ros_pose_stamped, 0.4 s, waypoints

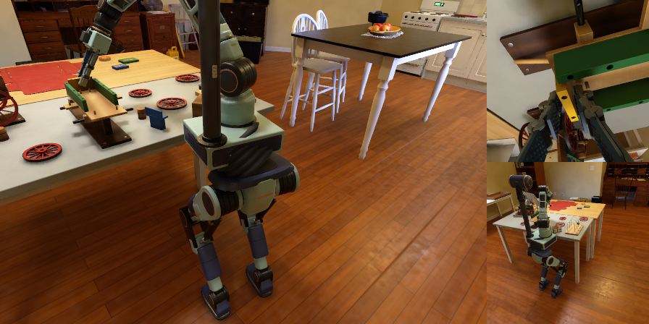R 458 426 968, -10 53 -84, -98 -19 -1, 22. Base. Camera -790 444 1320, 73 -43 -54, -49 -87 3
pose: {position: {x: 0.4577, y: 0.4258, z: 0.9678}, orientation: {x: -0.741, y: 0.609, z: 0.215, w: 0.181}}
gripper: {position: 0.0219}
base: {forward: 0.0000, left: 0.0000, turn_left: 0.000}

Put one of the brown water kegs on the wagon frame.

pose: {position: {x: 0.4643, y: 0.4142, z: 1.0121}, orientation: {x: -0.718, y: 0.653, z: 0.191, w: 0.145}}
